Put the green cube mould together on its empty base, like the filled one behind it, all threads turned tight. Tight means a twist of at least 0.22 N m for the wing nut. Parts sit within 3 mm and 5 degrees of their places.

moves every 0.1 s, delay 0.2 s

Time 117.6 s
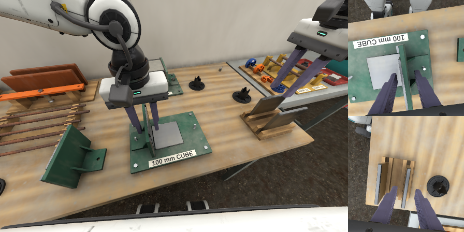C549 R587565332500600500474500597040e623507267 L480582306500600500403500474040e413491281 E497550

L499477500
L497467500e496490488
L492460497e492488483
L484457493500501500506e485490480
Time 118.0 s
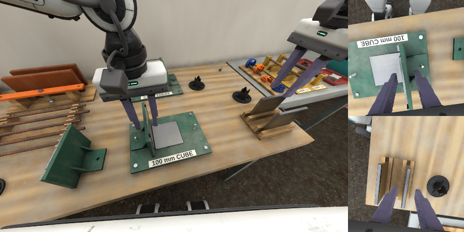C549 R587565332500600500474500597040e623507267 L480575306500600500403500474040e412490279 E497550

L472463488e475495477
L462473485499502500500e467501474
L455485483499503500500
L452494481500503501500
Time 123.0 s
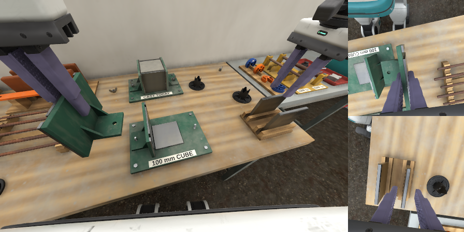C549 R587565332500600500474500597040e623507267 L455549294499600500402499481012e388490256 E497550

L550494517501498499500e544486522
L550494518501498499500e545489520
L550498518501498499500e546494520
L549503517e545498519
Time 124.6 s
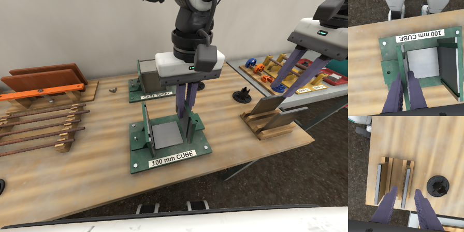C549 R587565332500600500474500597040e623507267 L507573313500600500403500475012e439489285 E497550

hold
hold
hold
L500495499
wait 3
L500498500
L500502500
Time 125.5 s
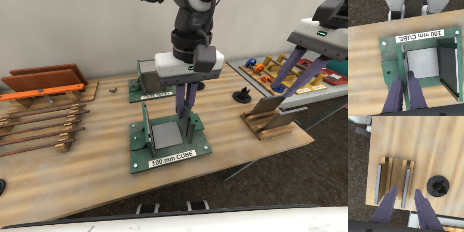C549 R587565332500600500474500597040e623507267 L507573312500600500403500475012e439489285 E497550

L499506499
L500508499
L500508499
L500508499
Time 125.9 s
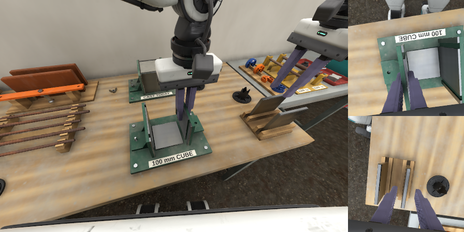C549 R587565332500600500474500597040e623507267 L507576312500600500403500475012e439489286 E497550

L500506500
L500503500
L500499500
hold
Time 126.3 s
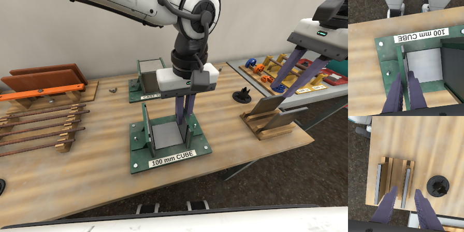C549 R587565332500600500474500597040e623507267 L507581312500600500403500475012e440491287 E497550

hold
L500500500500500500528
hold
hold
hold
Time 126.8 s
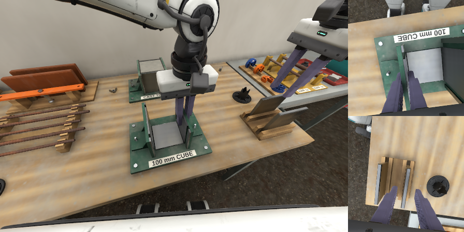C549 R587565332500600500474500597040e623507267 L507582313500600500403500475012e440492288 E497550

hold
hold
R500501500500500500488 L500500499e502497497
R500504500 L500495499
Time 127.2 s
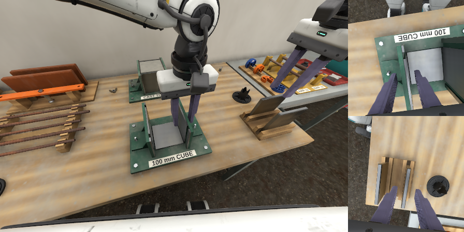C549 R587565332500600500474500597040e623507267 L507582313500600500403500475040e440492288 E497550

R500509500 L500488500
R500518499e505512502 L499477500
R500525499e506516502 L498468501500499500500
R500525500 L493460505500495500500
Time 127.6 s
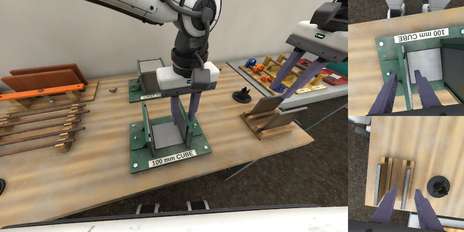C549 R587567332500600500474500597040e623508267 L507579313500600500403500475040e440490287 E497550

R500521500 L486458510500490500494
R500515500 L476464518500484500500
R500511500 L467474524500478500500e485492492
R500505500e502505501 L461487528499474500500e483496494
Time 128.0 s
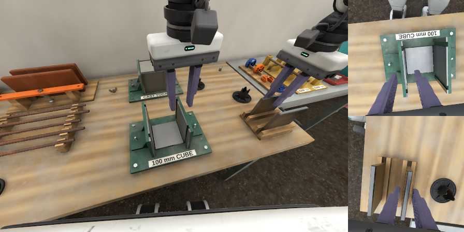C549 R587577332500600500474500597028e625514268 L504563315500600500406500467040e436486283 E497550

R500501500500500500472 L458496530500473500500
R500500500 L458503531500472501500
L457507531500472501500
L458509531500473500500
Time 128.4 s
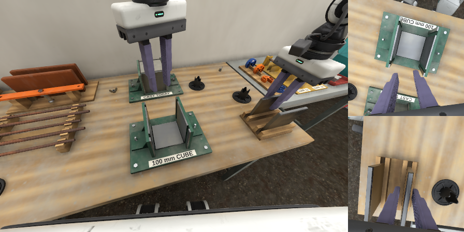C549 R587580332500600500474500597028e626516268 L488556326501600500424500435034e428484280 E497550

L458508531501473500500
L458508531501472501500e486514508
L458508531500472501500e484521512
L457508531500472500500e487520512
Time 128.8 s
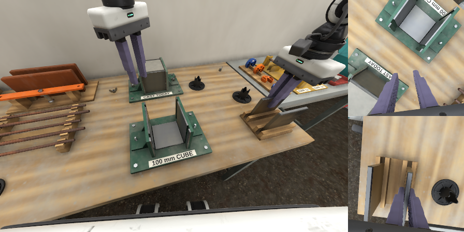C549 R587580332500600500474500597010e626516268 L469559340501600500457500410034e422488282 E497550

L458508530501473500500e490519511
L458509530501473501500e495520512
L459511531500473501500
L460516530500474500500e502524515
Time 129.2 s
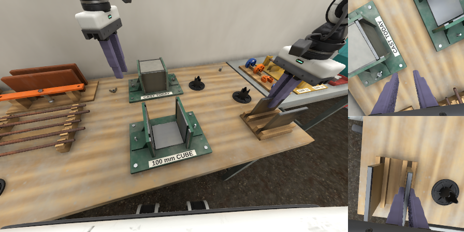C549 R587580332500600500474500597010e626516268 L450562353501600500498500400034e416497287 E497550

L463521527501475500500e501526515
L468527523501479501500
L476531519501484501500
L484533513501489501500
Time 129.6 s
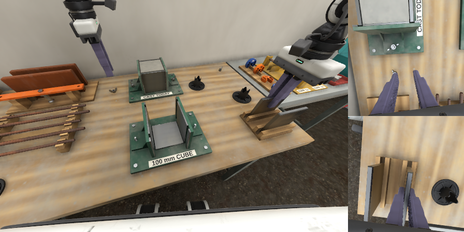C549 R587580332500600500474500597010e626516268 L433569366501600499538499407034e416508293 E497550

L489532508501493501500
L495524505
L498515502e495510502
L500507500500500500500
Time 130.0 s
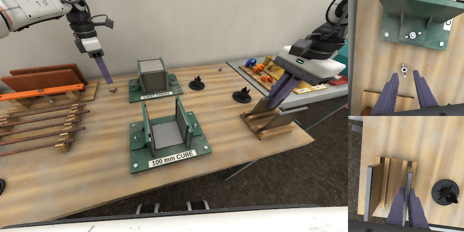C549 R587580332500600500474500597010e626516268 L425583372500600500555500416034e417517297 E497550

hold
hold
hold
hold
R500494500
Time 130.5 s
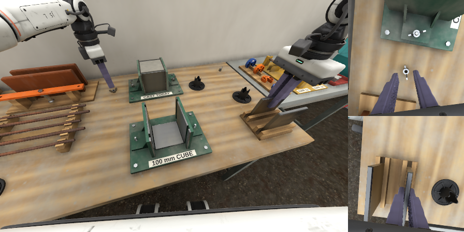C549 R587580332500600500474500597010e626516268 L424588372500600500555500417034e416520298 E497550

R500487500
R498473500
R495462500
R485455499
R473456498
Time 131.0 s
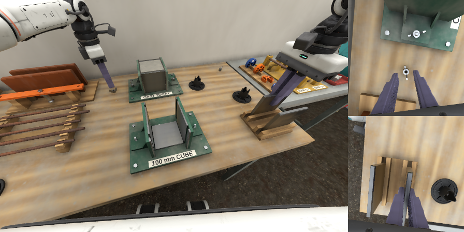C549 R587576332500600500474500597010e625514268 L424588372500600500555500416034e416520298 E497550

R461464496e480475511
R454473495e477475513
R449480495e475478515
R447484495e473480516
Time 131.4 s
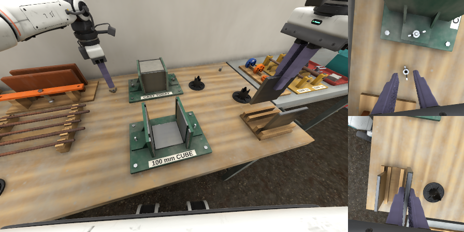C549 R576559331500600500474500597010e619505271 L424588372500600500555500416034e416520298 E497550

R447488495e471481516
R447489495e469482515
R447490495e466484515
R446490495e464485514
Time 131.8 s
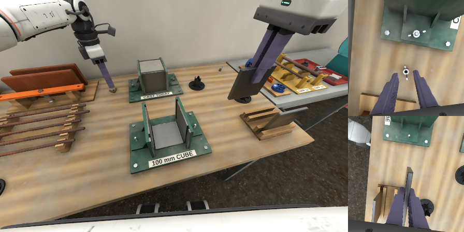C549 R553552328500600500474500597010e607497278 L424588372500600500555500416034e416520298 E497550

R446490495e462486513
R447490495e460487512
R447491495e458489510
R447492495e456491509
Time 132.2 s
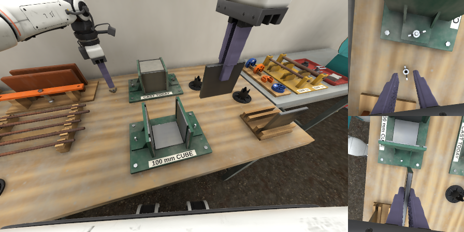C549 R530549326500600500474500597010e591490284 L424588372500600500555500416034e416520298 E497550

R447494495e456494507
R449497495e456497506
R455503496e462501505
R464508497e470503505
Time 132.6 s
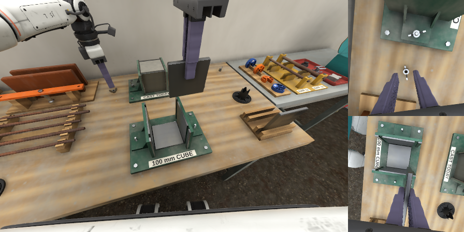C549 R506546324500600500474500597010e572486289 L424588372500600500555500416034e416520298 E497550

R479510498e484504503
R492509499e495503502
R499505500e500501501
hold
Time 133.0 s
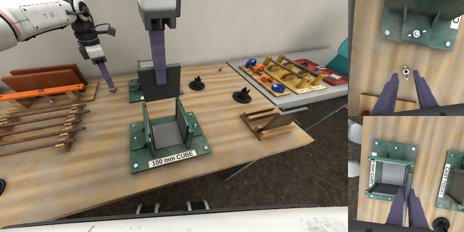C549 R490550322500600500474500597010e559487291 L424588372500600500555500416034e416520298 E497550

hold
hold
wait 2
R501496499
hold
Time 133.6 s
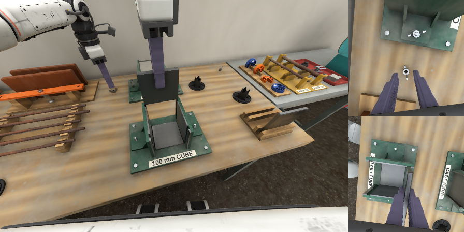C549 R490552322500600500474500597010e558488291 L424588372500600500555500416034e416520298 E497550

hold
hold
R499501500
R499504500500501500500
R499506500
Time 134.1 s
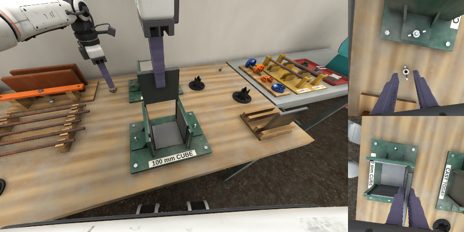C549 R490552322500600500474500597010e559488291 L424588372500600500555500416034e416520298 E497550

R500507500
R500511499
R500515499
R500524500
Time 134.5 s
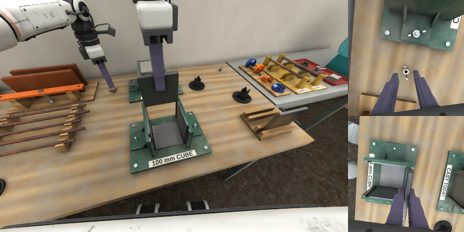C549 R490555322500600500475500597010e559489292 L424588372500600500555500416034e416520298 E497550

R501531500
R500533500e500509507
R500530500e499508506
R500523499e499507505
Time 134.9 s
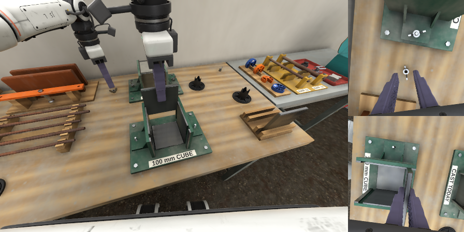C549 R490566322500600500475500597010e560492295 L424588372500600500555500416034e416520298 E497550

R500515499e499505503
R500509499e499503502
R500506499e499502502
R500502500e500501501
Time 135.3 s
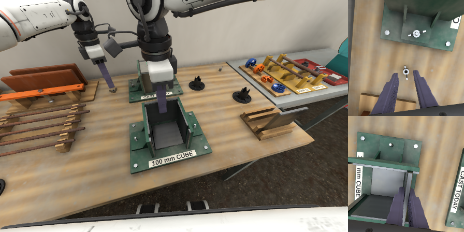C549 R490578322500600500475500597010e559495297 L424588372500600500555500416034e416520298 E497550

hold
hold
R500501500500500500522
hold
hold
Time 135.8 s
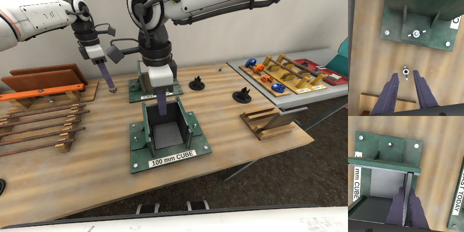C549 R490580322500600500475500597010e559496298 L424588372500600500555500416034e416520298 E497550

hold
hold
hold
R500498500
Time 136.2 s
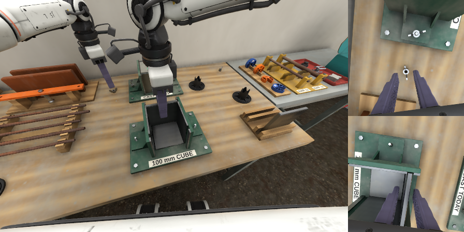C549 R490580322500600500475500597032e559496298 L424588372500600500555500416034e416520298 E497550

R500493500
R501484500
R502474500
R508467499
R519464498e518485488
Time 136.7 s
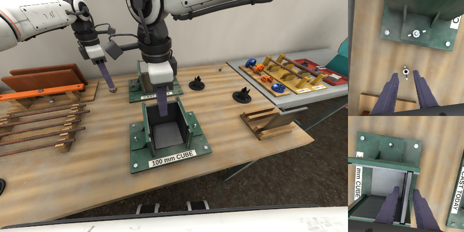C549 R490577322500600500475500597032e559495297 L424588372500600500555500416034e416520298 E497550

R531468498500500500508e528486486
R541476497e537490486
R547485496e543495487
R550491496e544499486
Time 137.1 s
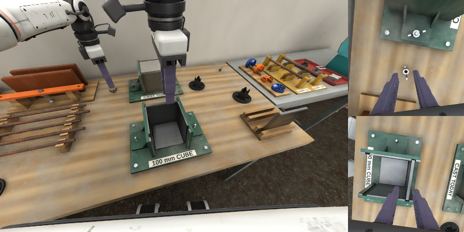C549 R498562322500600500475499597032e567489292 L424588372500600500555500416034e416520298 E497550

R551495496e544503485
R551497496e543506484
R551498496e541508483
R550499496e539511481
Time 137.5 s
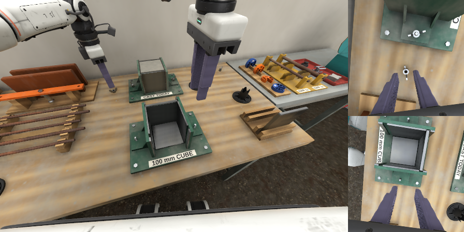C549 R519557320499600500475499597040e587489286 L424588372500600500555500416034e416520298 E497550

R551499496e538513480
R551499496e536515479
R551499496e533516478
R551500496e530518478
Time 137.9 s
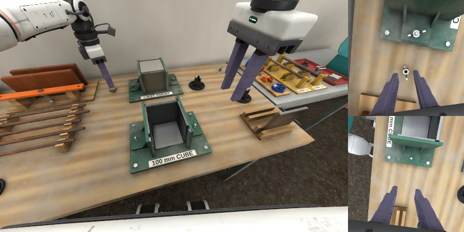C549 R542557319499600500475500597040e605494278 L424588372500600500555500416034e416520298 E497550

R551500497e528520478
R550501496e526522478
R550503496e524523478
R549506497500499499500e521524480
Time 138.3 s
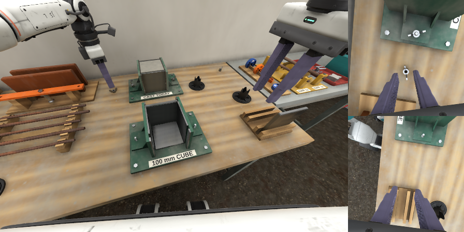C549 R564557317499600500475500597040e620502267 L424588372500600500555500416034e416520298 E497550

R543510497e517523482
R535513498
R524514499
R512513500
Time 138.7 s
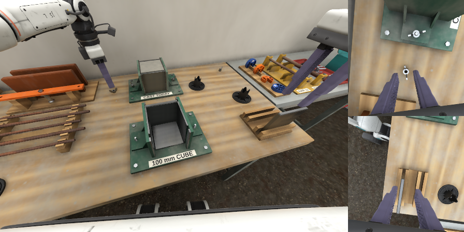C549 R584559315499600500474500597040e629513258 L424588372500600500555500416034e416520298 E497550

R504509500
hold
hold
hold
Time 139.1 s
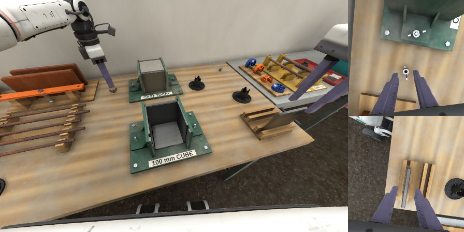C549 R591565315500600500474500597040e632518255 L424587372500600500555500416034e416520298 E497550

R500504500500500500488
R500510500
R500519500
R500526500
R499526500
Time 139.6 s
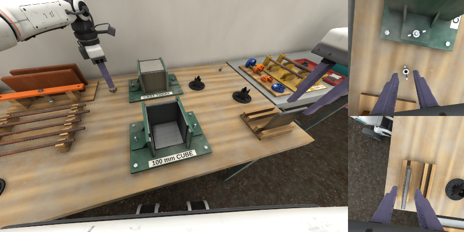C549 R591567315500600500474500597040e632519255 L424587372500600500555500416034e416520298 E497550

R500522500
R500516500
R500511500
R500505500
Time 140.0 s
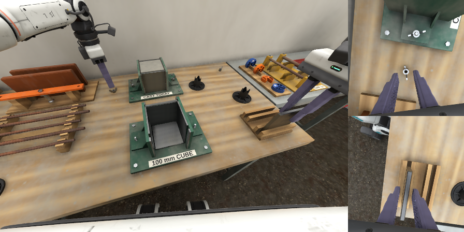C549 R591577315500600500474500597028e634524255 L424587372500600500555500416034e416520298 E497550

hold
hold
R500500500500500500472
hold
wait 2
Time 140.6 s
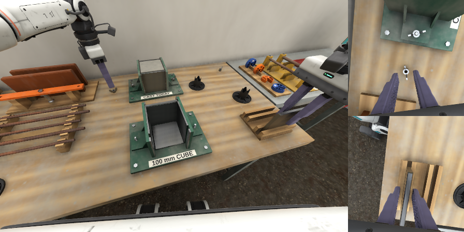C549 R591580315500600500474500597028e634525254 L424587372500600500555500416034e416520298 E497550

hold
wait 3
R500495500
R500487500
R498474500e497487501
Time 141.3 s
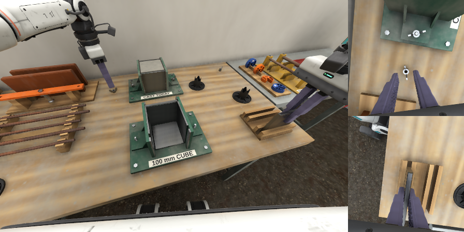C549 R591580315500600500474500597010e634525254 L424587372500600500555500416034e416520298 E497550

R495463499
R486456498
R474457495
R463464493
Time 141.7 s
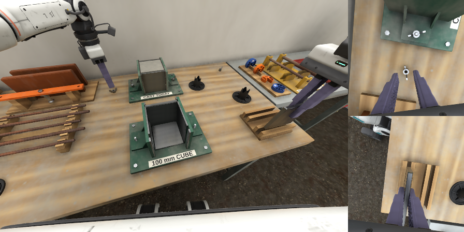C549 R590571315500600500474500597010e633521255 L424588372500600500555500416034e416520298 E497550

R455472491e483470513
R451479490e480469513
R449484489e478471514
R448488489e475472515
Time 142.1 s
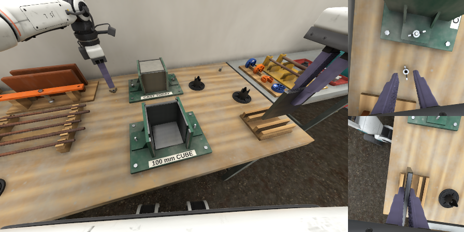C549 R576557312500600500474500597010e626509260 L424588372500600500555500416034e416520298 E497550

R447489490e472472516
R447489490e469473516
R447490490e466475515
R447491490e463476513
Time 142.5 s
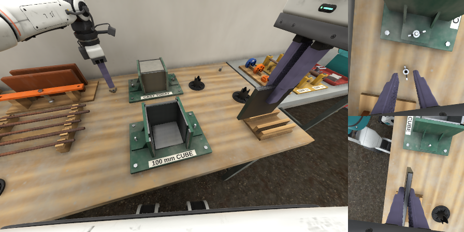C549 R553551307501600500474500597010e615496267 L424588372500600500555500416034e416520298 E497550

R447490490e461477512
R447490490e459479511
R447492490e458482510
R447495491e457486509
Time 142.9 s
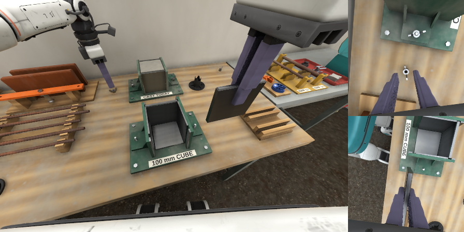C549 R530548302501600500474500597010e599485273 L424588372500600500555500416034e416520298 E497550

R449498491e457489508
R456503492e462493507
R465508494e470496506
R479510496e482499504
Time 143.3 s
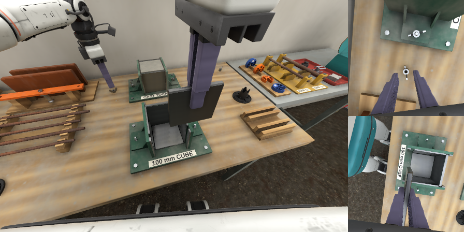C549 R508546298501600500474500597010e580478278 L424588372500600500555500416034e416520298 E497550

R491508499e493501503
R499504501e499501502
Re501500500
R500498500
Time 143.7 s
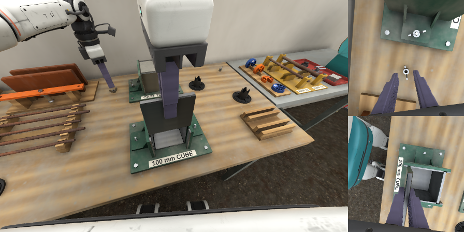C549 R497551296500600500474500597010e570478280 L424588372500600500555500416034e416520298 E497550

hold
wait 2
R500500500500501500500
R499504500
R499506500
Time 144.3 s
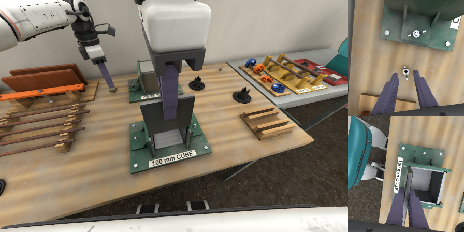C549 R497552296500600500474500597010e570478280 L424588372500600500555500416034e416520298 E497550

R500507500
R501511500
R500516500
R500524500
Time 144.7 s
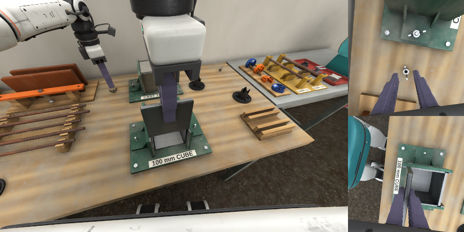C549 R497555296500600500475500597010e570479281 L424588372500600500555500416034e416520298 E497550

R500531500e496506507
R500533500e494506507
R500530500e494506508
R500522500e495505506
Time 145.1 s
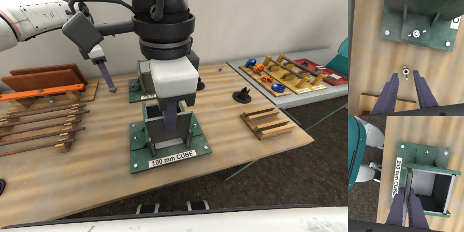C549 R497566296500600500475500597010e569481284 L424588372500600500555500416034e416520298 E497550

R500514499e496503504
R500509500e498502503
R500506500e498501502
hold
